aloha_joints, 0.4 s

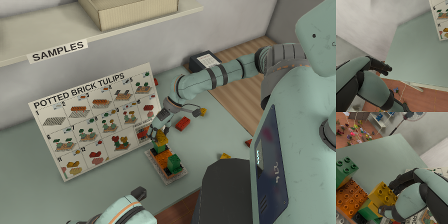R joints -12 58 -15 120 75 -53 -5, 310 -291 874, 1 3 -100, 73 69 3, 26, tips 13 19 104, 20 58 105, 5 57 105. L joints 71 57 -74 136 78 -108 130, 386 122 1054, 0 0 -100, -100 0 0, 81, tips 13 10 103, 18 -89 104, 3 -90 105. Torso joints 349. Base. Camera 226 253 1630, 7 -66 -75, -99 -16 4
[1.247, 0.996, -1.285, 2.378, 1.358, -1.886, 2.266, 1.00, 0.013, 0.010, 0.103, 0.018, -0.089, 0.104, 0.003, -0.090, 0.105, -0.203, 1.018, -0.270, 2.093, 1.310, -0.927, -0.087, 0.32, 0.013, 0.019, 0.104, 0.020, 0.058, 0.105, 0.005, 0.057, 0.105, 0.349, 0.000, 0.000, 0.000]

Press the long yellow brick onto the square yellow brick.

[1.246, 0.995, -1.285, 2.375, 1.357, -1.884, 2.263, 1.00, 0.013, 0.010, 0.103, 0.018, -0.089, 0.104, 0.003, -0.090, 0.105, -0.195, 1.010, -0.279, 2.080, 1.305, -0.925, -0.093, 0.13, 0.015, 0.048, 0.094, 0.018, 0.046, 0.102, 0.005, 0.043, 0.099, 0.349, 0.000, 0.000, 0.000]
